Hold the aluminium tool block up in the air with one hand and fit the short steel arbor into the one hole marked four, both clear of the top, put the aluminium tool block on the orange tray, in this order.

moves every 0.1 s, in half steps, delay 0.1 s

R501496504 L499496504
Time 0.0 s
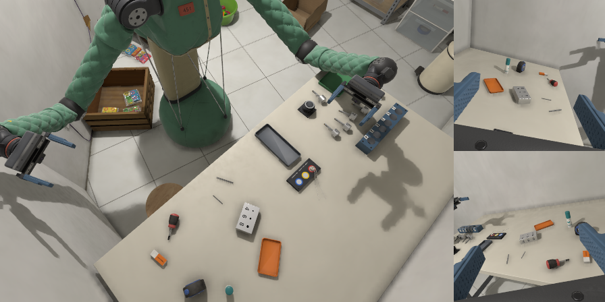C565 R386676318594507468467508406110e325762424 L595680365431507428428499569110e601750502

R501492502 L499492504
R499480502e501480496 L501480502e498482493
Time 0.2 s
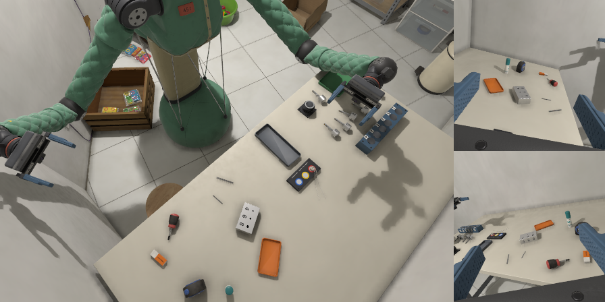C565 R386676318594507468467509406110e325762424 L594680365431507428428499569110e601750502

R499462504e501464496 L501464502e498464493
R499448504e500452494 L499448504e498452493
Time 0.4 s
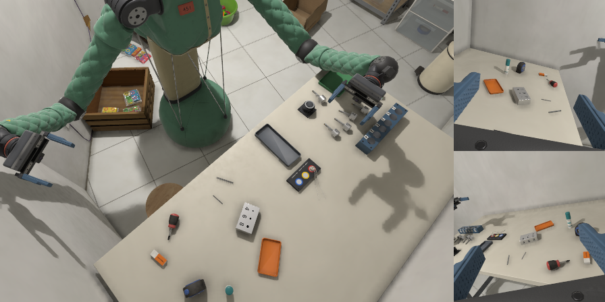C565 R386674318594507468467509406110e325760423 L595677365431507428428499569110e601749502

R501444504e498450491 L498446506e500452492
R501444502e498450491 L501446504e501452490
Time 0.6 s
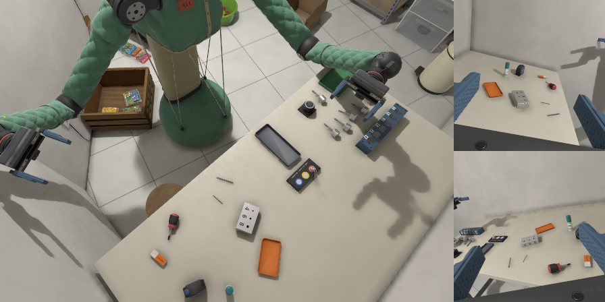C565 R386668318594507468467509406110e325756423 L594672365431507428428499569110e602744502

R501454504e501456496 L501456502e498456491
R499456502e501458496 L501456502e498456493
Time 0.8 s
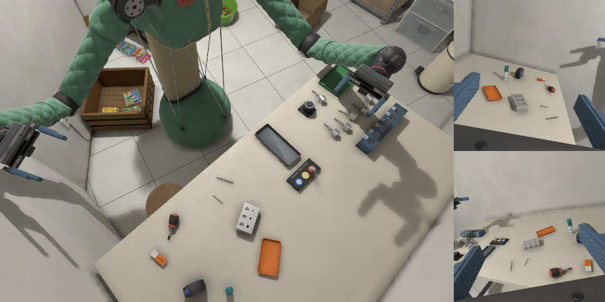C565 R386663318594507468467509406110e324750423 L595667365431507428428499569110e602739502

R499454502e501456496 L499454502e498456493
R499456504e501458498 L499458504e498458493
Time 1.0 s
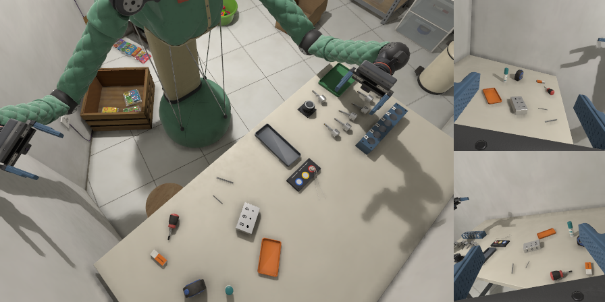C565 R386659318594507468467509406110e324746423 L595663365431507428428499569110e602735502

R501466504e503462503 L499466504e493462496
R501482504e505478503 Le493476496
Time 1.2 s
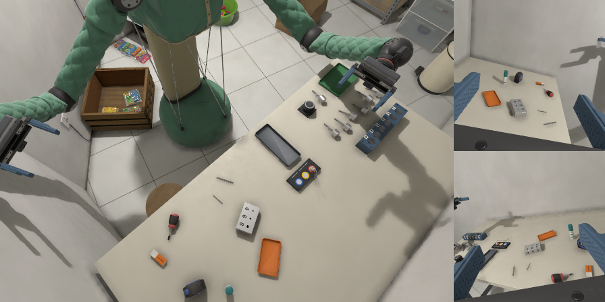C565 R386655318594507468467509406110e324742423 L594659365431507428428499569110e602730502

hold
hold
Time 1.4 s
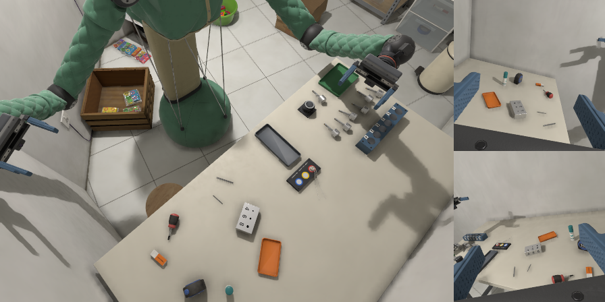C565 R386654318594507468467509406110e325739424 L594658365431507428428499569110e601727502

hold
hold
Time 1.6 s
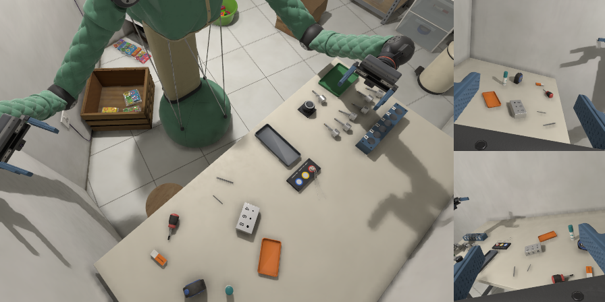C565 R386654318594507468467509406110e325739424 L594658365431507428428499569110e601728502

R505496503498498501476 L501496504469504467460
R512500503 L501496504439506432460
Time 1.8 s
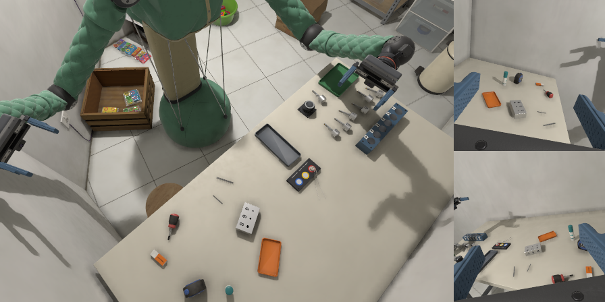C565 R386654318594507468467509406110e325739424 L594658365431507428428502569110e601728502

R522506502497494505500 L499496504424508418460
R531512500496492509500 L499496504424508418460
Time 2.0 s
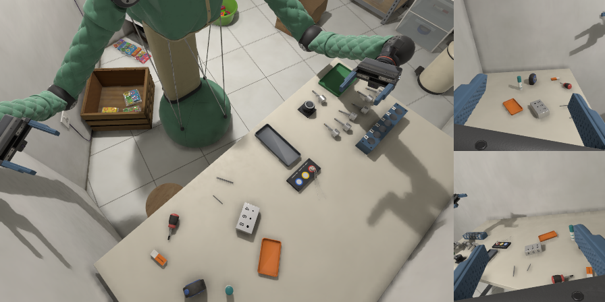C565 R388655318595508469468507406089e325739423 L595658365431507428436540565084e600728501

R544518497495488511500 L501496502424508418460
R553524495493486513500 L501496502426508419462
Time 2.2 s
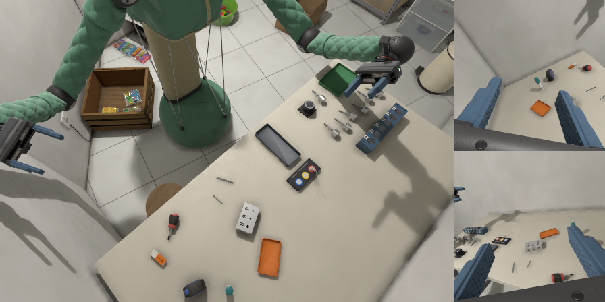C565 R392656317595511472471505404086e325738422 L594658365431507428454573551053e598730500

R559528495492484514500 L501496504425508416500
R561528497492484514500 L499496504424508418500
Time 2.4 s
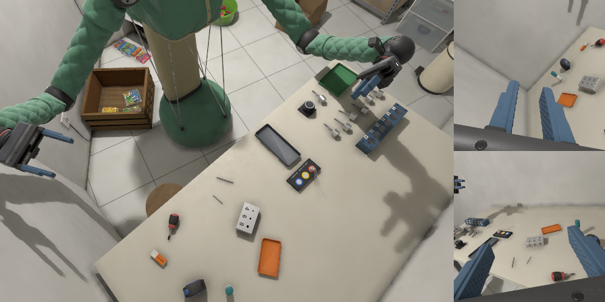C565 R398660316596515477477501403086e325737420 L595658365431507428480594528026e597730498

R561526497492482514500 L499496504424508418500
R559528495492482514500 L499496504424508418500
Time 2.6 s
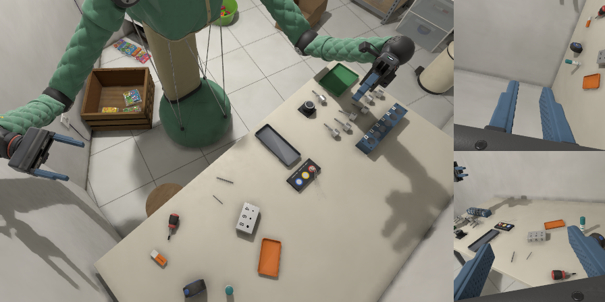C565 R404663315597519483483497402086e325735417 L594658365431507428509600500026e595731497

R559528495492484514500 L501496504426508419500
R561528495492484514500 L499496502425508416500
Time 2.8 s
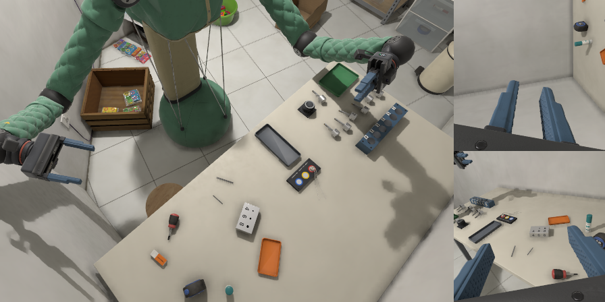C565 R411667314596524488490494401086e324732414 L594658365431506428537589472026e594732496

R559528497490484514500 L501496504424508418500
R559528495490484516500 L501498504423508416500
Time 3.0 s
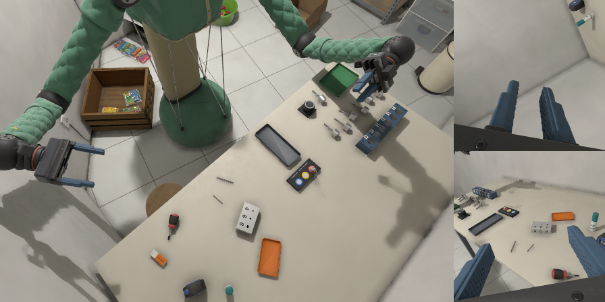C565 R417670313595529493496491401086e324730411 L594658365431507428558564450026e593732495

R559528495492484516500 L501498504423508416500
R559528495492484514500 L499496504424506418500
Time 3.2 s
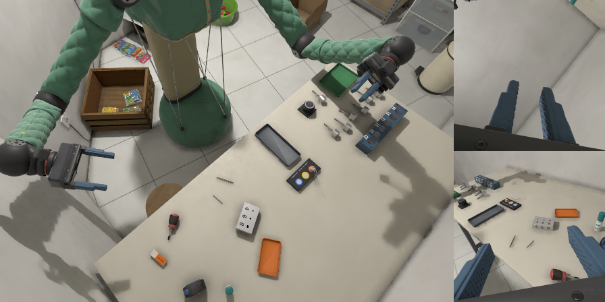C565 R423673312594534498503487401086e325727407 L595658365431507428571527435026e592733494

R559528495492484514500 L499496504424508418500
R559530495492482514500 L499496504425508416500
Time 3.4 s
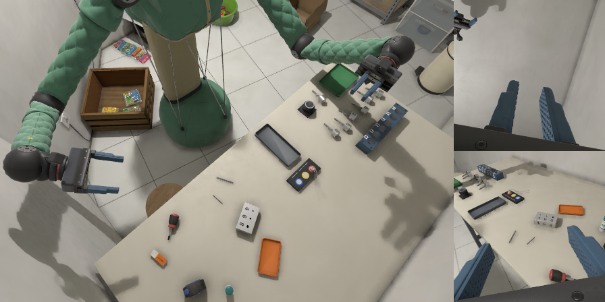C565 R430677311592539503509485402086e325723403 L595658365431506428571487431026e591733494

R559528495490482514500 L501496502425508416500
R559528495490484514500 L501498504425508416500
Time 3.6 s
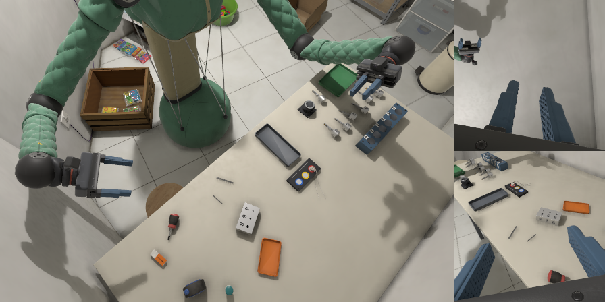C565 R436681310589544508517483403086e325719398 L594657365431507428559449438026e590733493

R557526494492484516500 L501498504424508418500
R558528492492484516500 L501496504422508418500
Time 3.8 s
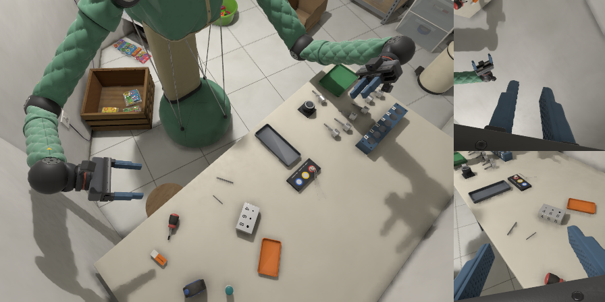C565 R442684309586549511523481405086e327715394 L595658365431507428538419455026e590733492

R560528493490484514500 L499496502423508416500
R557528494490484514500e552490452 L498498501430506422500
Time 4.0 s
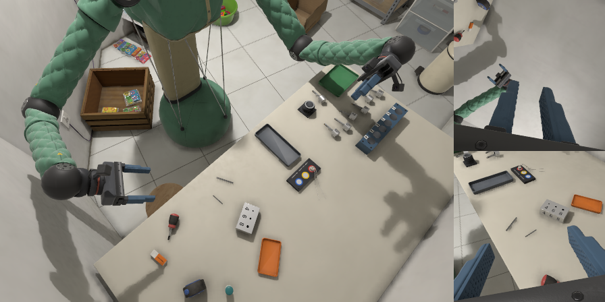C565 R448687307582555515531480407086e329711388 L595658365431507428511403480026e589734492

R557526494492484514500 L489504501456502447500
R555526494492484514500 L480514497488498474500
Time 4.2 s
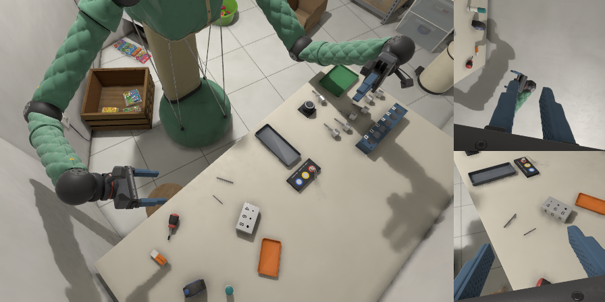C565 R454691306578559518537479410086e334710384 L594658365431507428484401505026e589734491

R557528494490484514500 L461528490507492481500
R558528492490484514500 L444540485514488477500
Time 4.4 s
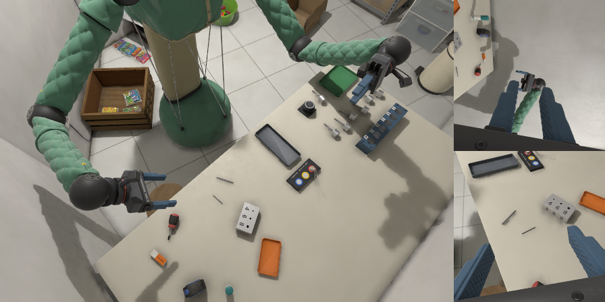C565 R460694305574564522544479413086e339709379 L592660364433512427477403505026e588735492

R558528492492484514500 L434548483517486474500
R558526492492484516500 L431552480518484470500e499502502
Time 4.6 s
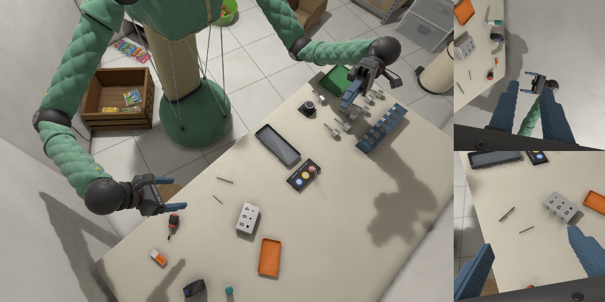C565 R466697304569568524550478416086e345708375 L585665362438522424468405499026e589736494

R558528492490484516500 L429554479520484470500e497500495
R556528492490484514500 L431554480520484470500e498496491
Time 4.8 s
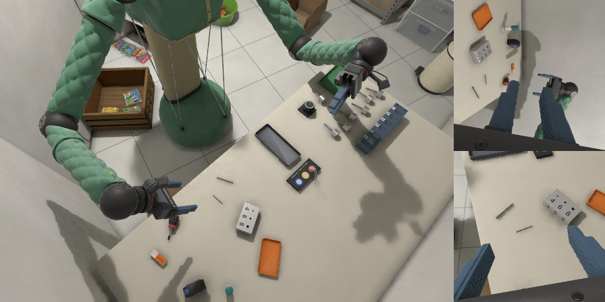C565 R473701302563573526557480420086e352708371 L577671360446533423458410491026e589736495

R558528492492484514500 L433552480518484470500e499494487
R558526492490484514500 L430552482518484470500e495492480
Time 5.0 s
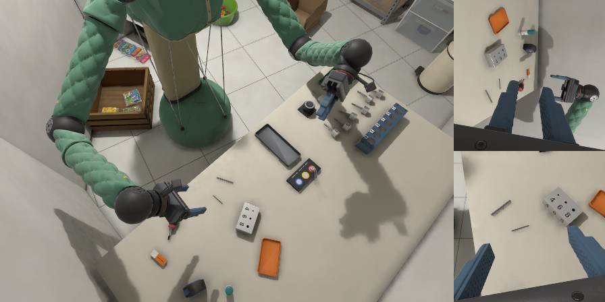C565 R479704301558577528562480424086e359708367 L570678357455544423449416482026e589736495

R556526492490484514500 L432552482518484470500e493490473
R556528492490484514500 L430550482518484470500e490488468
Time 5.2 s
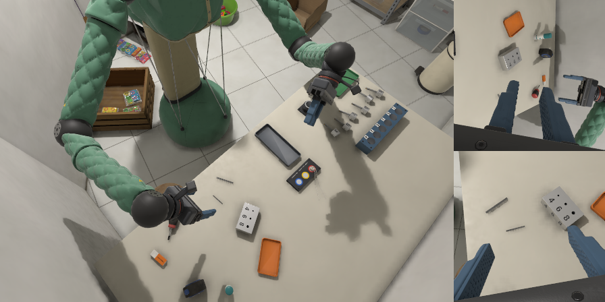C565 R484708300552581528568481429086e366708364 L563683355464553423442423473026e589736493

R558528492490484516500 L430552482518484470500e485486461
R556528490490484516500 L432550482518484470500e483484456
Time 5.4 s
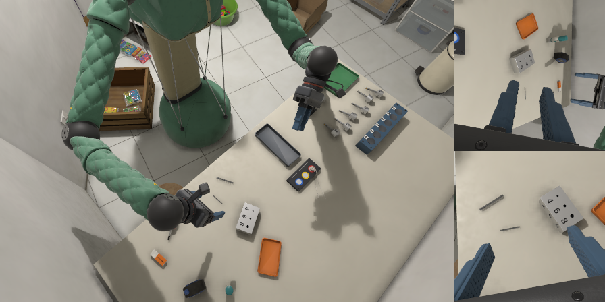C565 R491711298546584529573483434086e374707361 L555689353476562425435432465026e588735491

R554528491492484514500 L434548483518484470500e478484451
R554530491492484514500 L432548484518484470500e473482445
